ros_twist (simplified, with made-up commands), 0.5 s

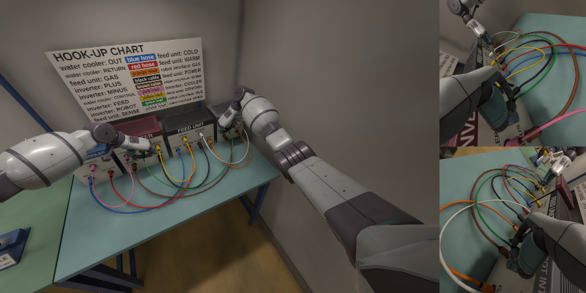R 881 -224 124, 33 -13 -93, -24 95 -21, 2, tips 25 41 132, 28 72 135, 9 56 78. L 759 252 123, 26 15 -95, -25 97 8, 2, tips 25 -42 133, 28 -72 136, 8 -56 79. Base. Camera 130 -17 736, 70 -15 -69, -21 -98 0

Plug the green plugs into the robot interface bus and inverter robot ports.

right_twist: {linear: {x: 0.019, y: 0.007, z: 0.000}, angular: {x: 0.00, y: 0.00, z: 0.00}}
right_gripper: {position: 0.000}
right_thumb: {thumb_x: 0.000, thumb_y: 0.000, thumb_z: 0.000}
right_index: {index_x: 0.000, index_y: 0.000, index_z: 0.000}
right_middle: {middle_x: 0.000, middle_y: 0.000, middle_z: 0.000}
left_twist: {linear: {x: 0.021, y: 0.004, z: 0.000}, angular: {x: 0.00, y: 0.00, z: 0.00}}
left_gripper: {position: 0.000}
left_thumb: {thumb_x: 0.000, thumb_y: 0.000, thumb_z: 0.000}
left_index: {index_x: 0.000, index_y: 0.000, index_z: 0.000}
left_middle: {middle_x: 0.000, middle_y: 0.000, middle_z: 0.000}
cmd_vel: {linear: {x: -0.001, y: 0.000}, angular: {z: -0.001}}
